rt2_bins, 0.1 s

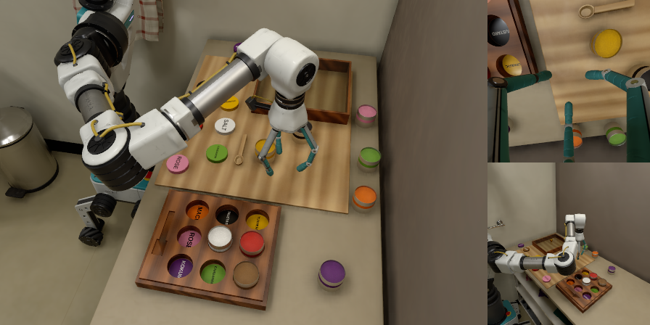R 622 -317 99, 1 1 -100, 63 78 1, 67, tips 0 -40 200, 34 20 200, -34 20 200. Base. Camera 650 -950 870, -12 62 -78, 98 19 -1

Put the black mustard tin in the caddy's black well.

0 131 147 128 128 129 128 158 128 128 128 128 128 128 128 128 128 128 128 128
